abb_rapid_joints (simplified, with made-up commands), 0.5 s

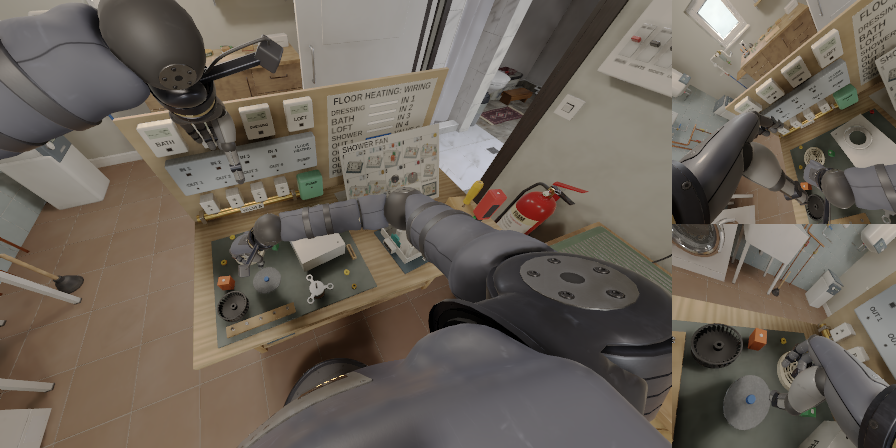R joints 58 20 -86 89 41 -50 31, 519 49 99, 0 0 -100, 69 73 0, 25, tips 15 19 124, 15 75 125, 6 43 74, -10 40 66, -21 39 60. L joints 105 16 -81 102 70 -97 83, 514 -21 460, 0 0 -100, -100 0 0, 96, tips 15 12 123, 21 -106 124, 4 -106 125, -13 -107 122, -28 -104 102. Torso joints 811. Base. Head -27 53. Camera 117 -34 715, 54 -28 -79, -45 -89 0
T_ROB_R: MoveAbsJ [57.6,19.9,-85.7,89.4,41.1,-50.0,31.3], v10, fine, tool0;
T_ROB_R: g_MoveTo 25.3;
T_ROB_R: Set_thumb [15.0,18.8,124.1];
T_ROB_R: Set_index [15.4,75.0,124.9];
T_ROB_R: Set_middle [6.1,43.3,74.3];
T_ROB_R: Set_ring [-9.8,40.0,66.2];
T_ROB_R: Set_little [-21.0,39.4,59.9];
T_ROB_L: MoveAbsJ [104.7,16.0,-80.6,101.8,69.5,-97.0,82.7], v10, fine, tool0;
T_ROB_L: g_MoveTo 96.0;
T_ROB_L: Set_thumb [15.1,12.0,123.1];
T_ROB_L: Set_index [21.1,-105.7,124.2];
T_ROB_L: Set_middle [4.0,-106.2,125.3];
T_ROB_L: Set_ring [-12.5,-106.9,121.6];
T_ROB_L: Set_little [-28.1,-104.4,102.2];
Set_torso [811.0];
Set_base [0.0,0.0,0.0];
Set_head [-27.0,52.6];

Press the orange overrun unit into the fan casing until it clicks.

T_ROB_R: MoveAbsJ [61.8,11.5,-89.4,77.8,56.1,-43.1,12.3], v150, fine, tool0;
T_ROB_R: g_MoveTo 25.5;
T_ROB_R: Set_thumb [15.0,18.6,124.1];
T_ROB_R: Set_middle [6.6,43.4,73.5];
T_ROB_R: Set_little [-21.6,39.5,59.5];
T_ROB_L: MoveAbsJ [104.8,15.8,-80.6,101.7,69.5,-97.0,82.8], v10, fine, tool0;
